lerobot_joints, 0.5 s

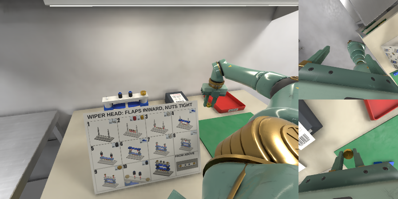R joints 113 103 -116 71 -121 97 -5, 244 -722 117, 1 0 -100, -82 -57 -1, 29. L joints 145 52 -119 98 163 -123 84, 424 303 402, 0 0 -100, 0 -100 0, 110. Torso joints 394. Base. Head -49 35. Camera 105 -66 568, 54 -61 -58, -75 -66 0
{"right_j1.pos": 112.9, "right_j2.pos": 102.6, "right_j3.pos": -115.7, "right_j4.pos": 70.9, "right_j5.pos": -120.7, "right_j6.pos": 97.3, "right_j7.pos": -5.3, "right_grip.pos": 26, "left_j1.pos": 145.0, "left_j2.pos": 51.7, "left_j3.pos": -118.6, "left_j4.pos": 98.1, "left_j5.pos": 163.4, "left_j6.pos": -122.9, "left_j7.pos": 83.8, "left_grip.pos": 100, "t1.pos": 394.0, "forward.pos": 0.0, "left.pos": 0.0, "turn_left.pos": 0.0, "pan.pos": -48.7, "tilt.pos": 35.5}

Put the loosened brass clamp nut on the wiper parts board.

{"right_j1.pos": 113.2, "right_j2.pos": 117.8, "right_j3.pos": -115.0, "right_j4.pos": 75.4, "right_j5.pos": -124.8, "right_j6.pos": 95.8, "right_j7.pos": 19.5, "right_grip.pos": 0, "left_j1.pos": 145.0, "left_j2.pos": 51.6, "left_j3.pos": -118.6, "left_j4.pos": 98.0, "left_j5.pos": 163.4, "left_j6.pos": -122.9, "left_j7.pos": 83.7, "left_grip.pos": 100, "t1.pos": 393.8, "forward.pos": 0.0, "left.pos": 0.1, "turn_left.pos": 0.0, "pan.pos": -48.6, "tilt.pos": 35.5}
